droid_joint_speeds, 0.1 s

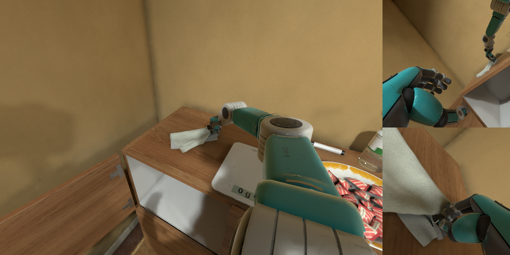R joints -3 83 2 50 92 -35 -2, 283 -571 817, 8 -7 -99, 76 -64 11, 0, tips 9 33 79, 13 36 82, 3 36 82, -9 32 81, -19 33 73. L joints 52 56 -77 118 7 19 58, 290 -9 860, 8 -82 -56, -26 52 -81, 34, tips 10 -9 82, 14 -53 83, 2 -53 83, -8 -54 80, -18 -55 72. Torso joints 268. Head -60 33. Camera 98 -79 1178, 42 -73 -55, -87 -50 0

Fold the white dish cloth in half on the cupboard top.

[-0.12, 0.02, 0.09, 0.00, 0.05, 0.01, -0.02, 1.00, 0.000, 0.000, 0.000, 0.000, 0.000, 0.000, 0.000, 0.000, 0.000, 0.000, 0.000, 0.000, 0.000, 0.000, 0.000, 0.00, 0.00, 0.00, 0.00, 0.00, 0.00, 0.00, 0.45, 0.000, 0.000, 0.000, 0.000, 0.000, 0.000, 0.000, 0.000, 0.000, 0.000, 0.000, 0.000, 0.000, 0.000, 0.000, 0.000, 0.00, 0.00]
